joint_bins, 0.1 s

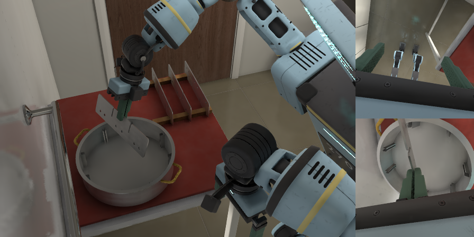R joints 4 139 -3 93 -33 39 73, 558 -473 974, 35 8 -93, -91 -19 -36, 2. L joints 147 12 -93 81 -64 96 -110, 498 14 1084, 0 0 -100, 0 -100 0, 110. Torso joints 365. Base. Camera 804 339 1805, -33 -62 -71, -88 47 0

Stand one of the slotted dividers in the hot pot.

118 134 136 117 129 140 141 0 128 128 128 128 128 128 128 255 128 128 128 128
